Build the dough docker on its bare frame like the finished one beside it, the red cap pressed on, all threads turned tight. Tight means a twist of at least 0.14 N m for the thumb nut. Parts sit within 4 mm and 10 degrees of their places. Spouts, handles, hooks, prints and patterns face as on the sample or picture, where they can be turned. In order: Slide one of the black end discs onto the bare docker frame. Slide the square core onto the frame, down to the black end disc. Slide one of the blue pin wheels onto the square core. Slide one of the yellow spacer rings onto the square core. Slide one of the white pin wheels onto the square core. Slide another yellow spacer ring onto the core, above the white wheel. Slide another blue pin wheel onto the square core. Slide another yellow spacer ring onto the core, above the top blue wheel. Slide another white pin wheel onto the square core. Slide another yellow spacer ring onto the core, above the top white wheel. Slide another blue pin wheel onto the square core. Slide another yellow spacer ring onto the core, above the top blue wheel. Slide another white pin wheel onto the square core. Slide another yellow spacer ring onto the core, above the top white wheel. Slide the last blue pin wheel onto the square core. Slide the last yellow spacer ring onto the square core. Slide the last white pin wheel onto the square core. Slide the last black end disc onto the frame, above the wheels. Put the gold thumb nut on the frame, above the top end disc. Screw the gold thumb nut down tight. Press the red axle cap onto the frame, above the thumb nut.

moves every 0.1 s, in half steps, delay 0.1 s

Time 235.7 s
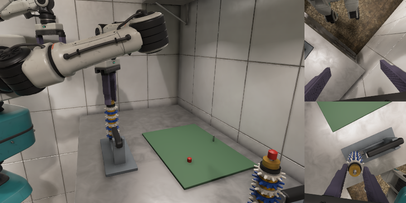C517 R457556435500600500487500401040e498492372 L381520482500600500408500539128e309472474

R500500500500454500500
hold
hold
R500500500500502500483
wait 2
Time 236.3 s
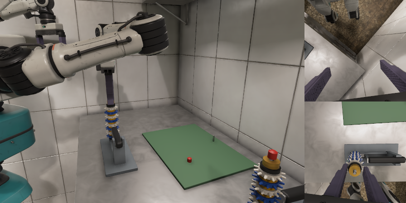C517 R457556435500600500517500401040e498494373 L381520482500600500408500539128e309472474

hold
hold
hold
R501500498500502500500
R501500498500536500500
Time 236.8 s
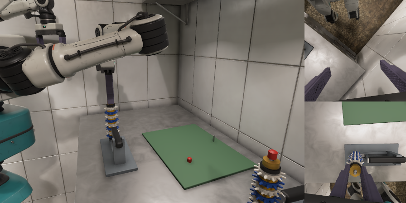C517 R457556435500600500517500401027e498494373 L381520482500600500408500539128e309472474

R501500498500578500500e497490497
R501500498500600500500
R501500498500606500500
R500500500500606500500e496488499
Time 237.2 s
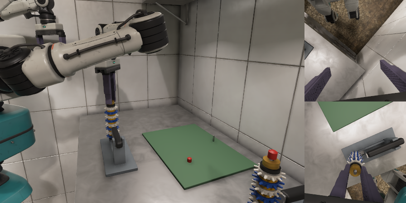C517 R457556435500600500468500405027e498492372 L381520482500600500408500539128e309472474

R500500500500606500500
R500500500500606500500
R500500500498606499500e496486499
R500500500500604500500
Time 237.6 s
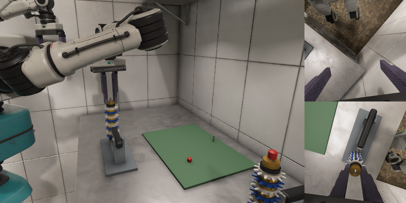C517 R457556435499600500409500458027e498491372 L381520482500600500408500539128e309472474

R500500500500604500500
R502500501500606500500e494484500
R502500501500606500500
R500502500500606500500
